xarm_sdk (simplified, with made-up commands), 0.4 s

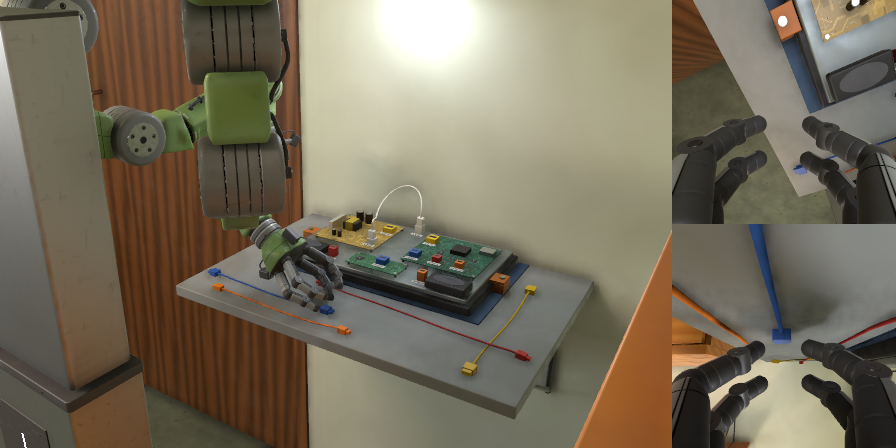R 354 -124 38, 3 -84 -55, 100 4 0, 32, tips 18 -24 146, 18 24 146, -18 24 147, -18 -24 146. L 485 143 134, -2 2 -100, -37 -93 -1, 31, tips 19 24 147, 18 -24 147, -18 -24 146, -18 24 146. Base. Camera -490 -776 618, 74 55 -38, 59 -81 0
right.set_servo_cartesian([354.4, -123.9, 37.8, 179.8, 56.9, 92.0])
right.set_gripper_position(213)
right.move_thumb(18.5, -24.0, 146.3)
right.move_index(18.4, 23.5, 146.3)
right.move_middle(-18.4, 24.4, 146.5)
right.move_ring(-18.4, -23.7, 146.3)
left.set_servo_cartesian([485.0, 143.3, 133.8, -179.5, 1.4, -22.0])
left.set_gripper_position(211)
left.move_thumb(18.9, 23.6, 146.9)
left.move_index(18.4, -23.7, 146.6)
left.move_middle(-18.4, -23.7, 146.5)
left.move_ring(-18.4, 23.7, 146.5)
base.move(0.0, 0.0, 0.0)

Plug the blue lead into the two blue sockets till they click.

right.set_servo_cartesian([353.8, -125.0, 27.7, 179.6, 58.1, 91.8])
right.set_gripper_position(214)
right.move_thumb(18.5, -24.1, 146.3)
right.move_index(18.4, 23.4, 146.6)
right.move_middle(-18.4, 24.0, 145.8)
right.move_ring(-18.4, -23.8, 146.2)
left.set_servo_cartesian([484.6, 143.0, 133.9, -179.4, 1.4, -22.0])
left.set_gripper_position(212)
left.move_index(18.4, -24.4, 146.2)
left.move_middle(-18.4, -23.4, 146.5)
left.move_ring(-18.4, 23.4, 146.5)
base.move(0.1, -0.1, 0.0)
